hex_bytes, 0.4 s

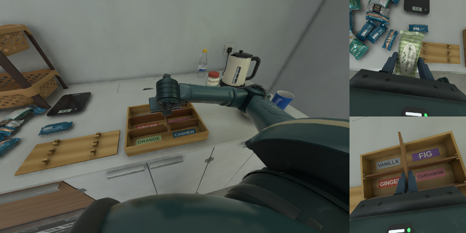R -50 328 410, -15 78 61, 97 -1 24, 5. L -594 226 149, -6 81 59, 100 0 9, 52. Base. Head -30 42. Camera 1347, 0 67 74, 100 0 0

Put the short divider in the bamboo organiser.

7E17EA8208177BB7FFFF58008008008008008008A3800800800800800
